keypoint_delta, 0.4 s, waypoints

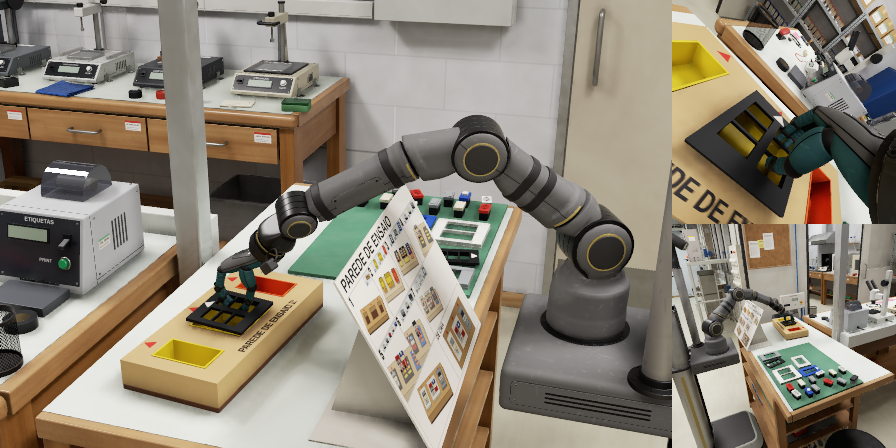R -180 719 1400, -5 100 3, -92 -6 40, 23, tips 13 21 104, 18 56 106, 3 57 105. Base. Camera 793, 0 38 93, 100 0 0

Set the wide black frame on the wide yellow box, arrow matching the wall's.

R496506505494498495521502484t501511497i500493498m500496499
